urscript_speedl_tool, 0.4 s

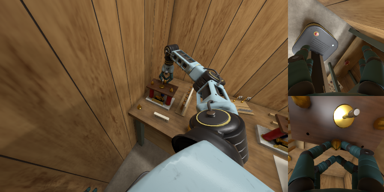R 168 441 615, 0 100 0, -95 0 30, 18, tips 19 -16 130, 19 18 130, -19 6 127, -19 -6 127. L -254 665 -57, 21 92 33, 4 -34 94, 112, tips 19 66 131, 19 -66 131, -19 -66 131, -19 66 131. Base. Head -42 45. Camera 1375, 0 71 71, 100 0 0

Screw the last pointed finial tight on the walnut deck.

speedl(in_tool([0.002, -0.010, 0.000, 0.00, 0.00, 0.54]), a=5) # right
rq_move(248) # right
set_thumb([0.000, 0.000, 0.000]) # right
set_index([0.000, 0.000, 0.000]) # right
set_middle([0.000, 0.000, 0.000]) # right
set_ring([0.000, 0.000, 0.000]) # right
speedl(in_tool([0.000, 0.000, 0.000, 0.00, 0.00, 0.00]), a=5) # left
rq_move(0) # left
set_thumb([0.000, 0.000, 0.000]) # left
set_index([0.000, 0.000, 0.000]) # left
set_middle([0.000, 0.000, 0.000]) # left
set_ring([0.000, 0.000, 0.000]) # left
set_base([0.000, 0.000, 0.000])
set_head([0.00, 0.00])
